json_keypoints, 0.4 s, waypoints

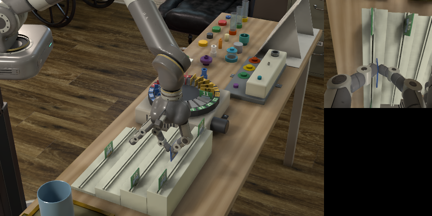R 617 -299 178, 0 0 -100, -93 37 0, 0, tips 0 -12 175, 30 113 167, 0 9 177, -30 113 166. Base. Camera 678 -1537 1104, -6 84 -54, 100 7 0
{"arm": {"points": [616.6, -299.8, 298.5, 626.0, -303.1, 178.5, 607.4, -295.6, 178.5], "thumb": [0.0, -12.2, 174.8], "index": [30.3, 112.6, 167.1], "middle": [0.0, 8.6, 177.1], "ring": [-30.3, 113.3, 166.3]}, "base": [0.0, 0.0, 0.000]}

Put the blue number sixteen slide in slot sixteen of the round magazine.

{"arm": {"points": [616.1, -207.5, 308.0, 622.5, -209.8, 187.7, 604.0, -202.3, 188.3], "thumb": [0.0, -3.5, 170.6], "index": [30.3, 103.9, 172.1], "middle": [0.0, -6.8, 170.0], "ring": [-30.3, 106.3, 171.4]}, "base": [-0.1, 0.0, 0.000]}
